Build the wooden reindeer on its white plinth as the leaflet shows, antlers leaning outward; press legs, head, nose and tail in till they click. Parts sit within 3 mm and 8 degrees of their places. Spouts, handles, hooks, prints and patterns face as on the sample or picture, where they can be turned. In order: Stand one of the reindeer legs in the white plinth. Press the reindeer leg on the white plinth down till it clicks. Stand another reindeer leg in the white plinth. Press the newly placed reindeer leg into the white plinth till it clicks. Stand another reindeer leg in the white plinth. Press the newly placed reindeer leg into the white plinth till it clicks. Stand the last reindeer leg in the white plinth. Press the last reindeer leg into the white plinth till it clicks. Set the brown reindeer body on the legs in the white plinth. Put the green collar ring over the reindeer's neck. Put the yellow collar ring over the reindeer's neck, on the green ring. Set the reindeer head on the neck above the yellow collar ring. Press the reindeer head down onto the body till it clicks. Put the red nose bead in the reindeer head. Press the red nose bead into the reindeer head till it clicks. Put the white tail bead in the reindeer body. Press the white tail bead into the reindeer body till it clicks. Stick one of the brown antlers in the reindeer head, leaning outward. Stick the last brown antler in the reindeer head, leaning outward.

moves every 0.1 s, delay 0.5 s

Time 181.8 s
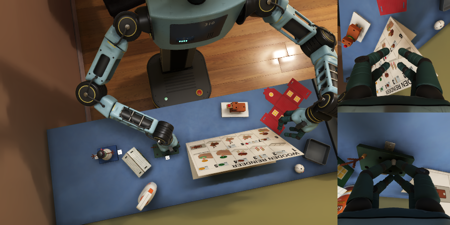C580 R503776257512597477590500544006t519490632i519512632m481507631r481493631e430714307 L616727274481596480567497426017t518517631i519484631m481483631r481516631e642707353

R499499501
R499496501
R499489501
R500481502
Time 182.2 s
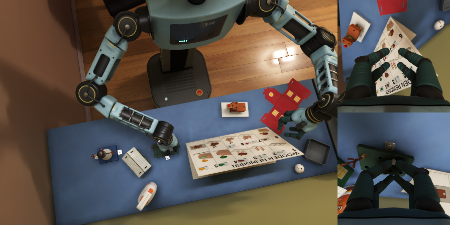C580 R503776257512597477590500544006t519489631i519511632m481507631r481494631e430714307 L616727274481596480567497426017t518517631i519484631m481483631r481516631e642707353

R504472504
R509467508500498500500e501488494
R518464514500495500500
R527465520500492500500
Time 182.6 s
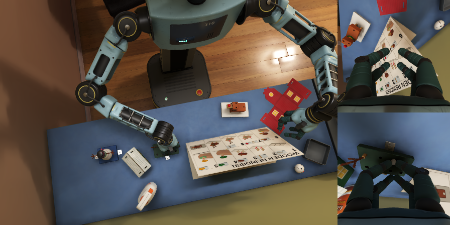C580 R503776257512597477590500544006t519489631i519511632m481507631r481494631e430714307 L616727274481596480567497426017t518517631i519484631m481483631r481516631e642707353

R537467527501490500500
R545469531501488501500
R550471533501487501500
R553473533501486500500
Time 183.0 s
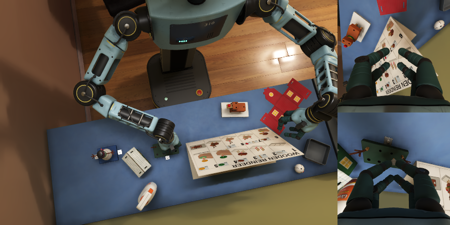C580 R506765260512596477589500546006t519489631i519511632m481507631r481494631e430710306 L616727274481596480567497426017t518517631i519484631m481483631r481516631e642707353

R554474531501485500500
R556476530501485500500
R557479529500485500500
R559482529500485499500
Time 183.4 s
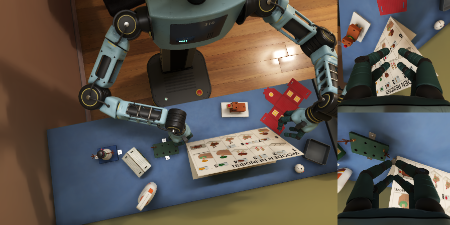C580 R518755268514597479583500556006t519489631i519511632m481507631r481494631e435709302 L616727274482596480567497426017t518517631i519484631m481483631r481516631e642707353

R559486528500485499500
R560490528500485499500
R560496527500485499500e555492503
R561501527499485498500
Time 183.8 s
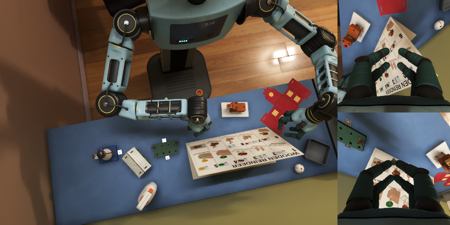C580 R537746278517597482572500569006t519489631i519511632m481507631r481494631e451708295 L616727274482596480567497426017t518517631i519484631m481483631r481516631e642706353

R560507526499485498500
R558513526499485498500
R553520525499486498500
R547525522499488498500
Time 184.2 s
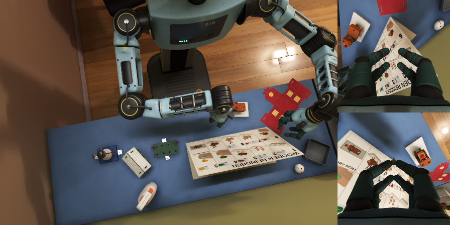C580 R561742289520597487557500582006t519489631i519511632m481507631r481494631e476705293 L616727274481596480567497426017t518517631i519484631m481483631r481516631e642706353

R535528517499491498500
R524527511500494498500
R512523506500497498500
R505517503
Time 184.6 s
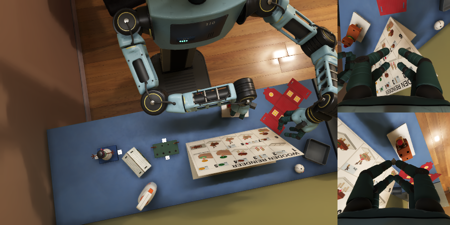C580 R582746298523597490541500591006t519489631i519511632m481507631r481494631e494704298 L616727274481596480567497426017t518517631i519484631m481483631r481516631e642706353

R500510501
hold
hold
hold
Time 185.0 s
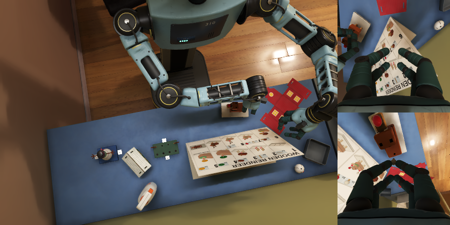C580 R593755303525597492533500594006t519489631i519511632m481507631r481494631e502707304 L616727274481596480567497426017t518517631i519484631m481483631r481516631e642706353

hold
hold
hold
R499500500
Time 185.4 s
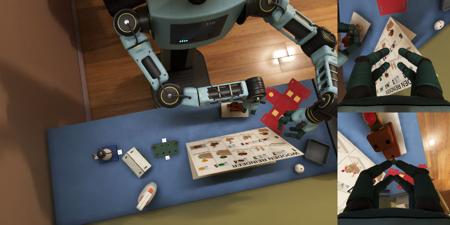C580 R593758303526596492533500595006t519489631i519511632m481507631r481494631e502708304 L616727274481596480567497426017t518517631i519484631m481483631r481516631e642706353

R499501500
R499502500
R499504500
R499505500
R499506500
R498506500
R498505500
R498504500
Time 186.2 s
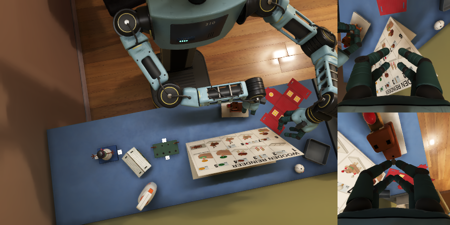C580 R593758302526596492533499595006t519489631i519511632m481507631r481494631e502708304 L616727274481596480567497426017t518517631i519484631m481483631r481516631e642706353

R499503501
hold
hold
hold
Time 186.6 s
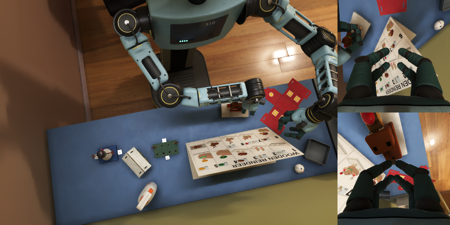C580 R593760302526596492533499595006t519489631i519511632m481507631r481494631e502709304 L616727274481596480567497426017t518517631i519484631m481483631r481516631e642706353

hold
hold
hold
hold
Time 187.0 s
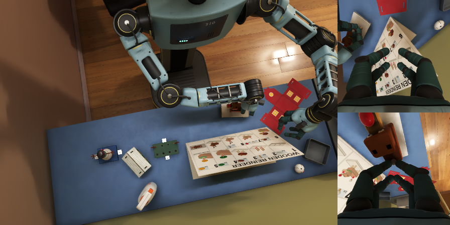C580 R593762302526596492533499594006t519489631i519511632m481507631r481494631e502710305 L616727274481596480567497426017t518517631i519484631m481483631r481516631e642706353

Rt500502499i500496498m500499499r500501499
Rt500499500i500499500m500499500r500500499
R499498501t500498500i500502500m500502500r500498500
R499496501t500496500i500504500m500504500r500496500
R499494501t500493499i500507499m500509500r500491500
R499492500t500495499i500505499
R499492500t500498500r500493501
R499493500i500501500m500503500
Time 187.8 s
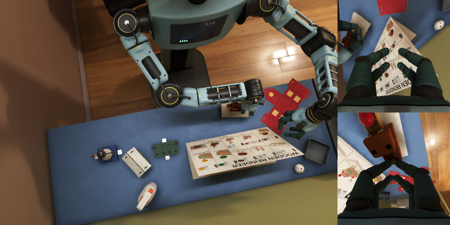C580 R593762302526596492533500594008t519488631i519512632m481507631r481492630e502710305 L616727274481596480567497426017t518517631i519484631m481483631r481516631e642706353

R499496501m500502500
hold
hold
hold
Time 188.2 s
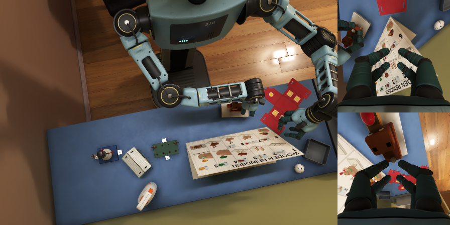C580 R593759302526596492533500594019t519482631i519517631m481515631r481485631e502709304 L616727274481596480567497426017t518517631i519484631m481483631r481516631e642706353

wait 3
Rt500505500i500495500m500496500r500506500
R498500501501500501500
Rt500505500i500495500m500496500
R498501501t500505500i500495500m500496500r500506500
Rt500505500i500495500m500496500r500506500
R499501500t500505500i500495500m500496500r500506500
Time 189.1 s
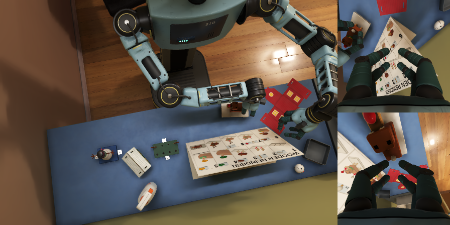C580 R593759302526596492533500595019t519483631i519518631m481517631r481483631e502709304 L616727274481596480567497426017t518517631i519484631m481483631r481516631e642706353

R499501500t500505500i500495500m500496500r500505500
R499502501t500504500i500495500m500496500
R498504501i500496500m500496500
R498506501m500495500
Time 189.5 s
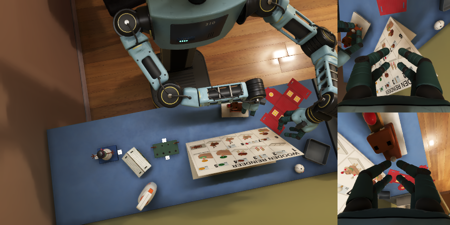C580 R593759302525597493533499594008t519488631i519513631m481513631r481489631e503709304 L616727274481596480567497426017t518517631i519484631m481483631r481516631e642706353

R498507501t500505498i500494497m500495498r500506497
R498507501t500507497i500491496m500492496r500511495
R498509501
R498510501i500491496
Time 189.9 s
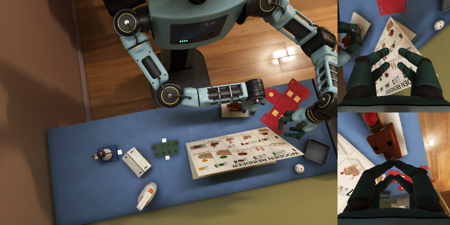C580 R593760302525597493533499594000t519494632i519508632m481509631r481494632e503709304 L616727274481596480567497426017t518517631i519484631m481483631r481516631e642706353

R498510500
R499510500
hold
R499509500
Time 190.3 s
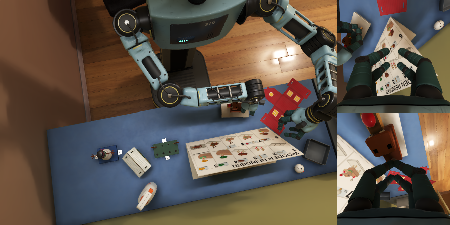C580 R593761302525597492533499594000t518495631i519506631m481507631r481495632e502710305 L616727274481596480567497426017t518517631i519484631m481483631r481516631e642706353

R499505500
R500502500
R500500500
R500498500
hold
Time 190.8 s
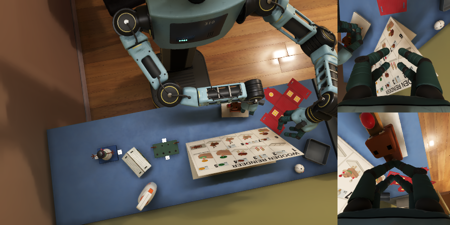C580 R592761302524597493533499595000t518496631i519507631m481508631r481496631e503710305 L616727274481596480567497426017t518517631i519484631m481483631r481516631e642706353

Ri500490496m500491496r500510495
Rt500507497i500489495m500490495r500511495
Rt500508496i500487494m500489495r500512494
Ri500486493m500488494r500513493
Rt500509496m500487494
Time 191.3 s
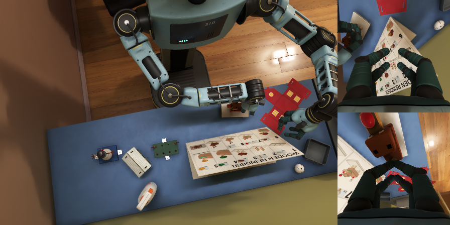C580 R593761302524597493533499595000t518496631i519507631m481508631r481496631e503709305 L616727274481596480567497426017t518517631i519484631m481483631r481516631e642707353

R499499501t500504497i500491495m500492496r500508495
Rt500495500i500501499m500501499r500497499
Rt500490500i500508500m500507500r500489500
Rt500490500i500509500m500508500
R499497501m500507501
R499495501t500497500r500496500
R499490501r500498500
R498485501
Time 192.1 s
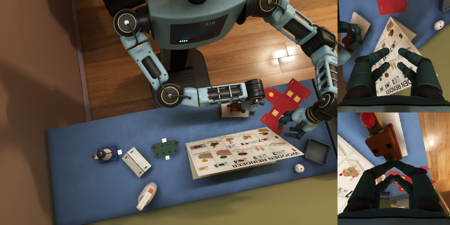C580 R593761302525597493533499594000t518494631i519507631m481508631r481495631e503709305 L616727274481596480567497426017t518517631i519484631m481483631r481516631e642706353

R495477500
R490470500e494486491
R481464500
R472459500
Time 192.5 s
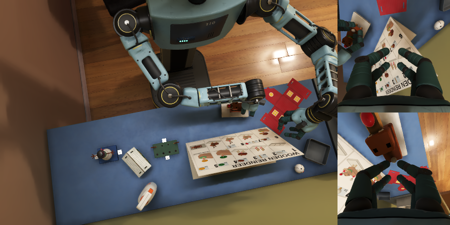C580 R593760302525597493533499594015t518485631i519515631m481515631r481486631e503709305 L616727274481596480567497426017t518517631i519484631m481483631r481516631e642706353

R462458500
R456457500
R453457501
R452456501
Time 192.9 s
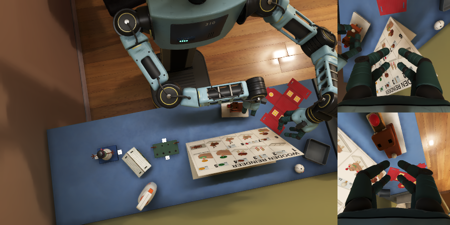C580 R591752302525597492533499594015t518485631i519516631m481515631r481485631e500705302 L616727274481596480567497426017t518517631i519484631m481483631r481516631e642706353

R451457502
R451457502e464479488
R451457502e462470489
R451456502e459462491
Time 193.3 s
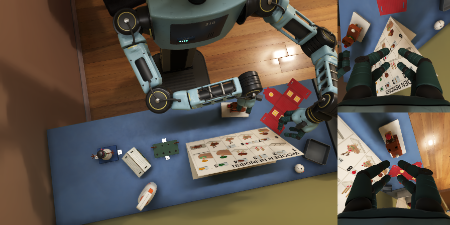C580 R579737302525596492533499594015t518485631i519516631m481515631r481485631e489701295 L616727274481596480567497426017t518517631i519484631m481483631r481516631e642706353

R451456503e460464495 Le499502499
R452456504e458464499
R452456504e458460504
R453456504e457463507
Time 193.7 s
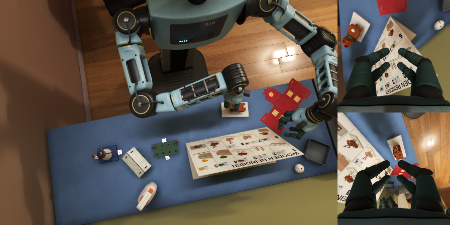C580 R564724302526596492533499594015t518485631i519516631m481515631r481485631e480698292 L616727274481596480567497426017t518517631i519484631m481483631r481516631e642706353

R456459504e463470509
R461464504e468477510
R470473504e475483509
R480481503e482485508
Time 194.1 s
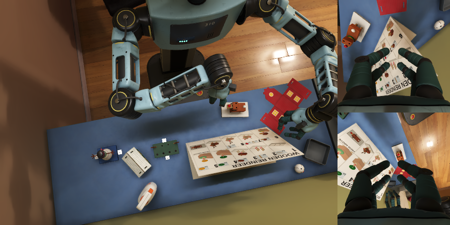C580 R546707303525596492533499594015t518485631i519516631m481516631r481485631e462682290 L616727274481596480567498426017t518517631i519484631m481483631r481516631e642707353

R489490502e490491505
hold
hold
hold
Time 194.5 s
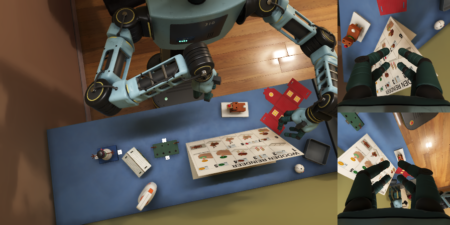C580 R533695304525596492533499594015t518485631i519516631m481516631r481485631e452674293 L616727274481596480567497426017t518517631i519484631m481483631r481516631e642707353

hold
hold
hold
B499496500
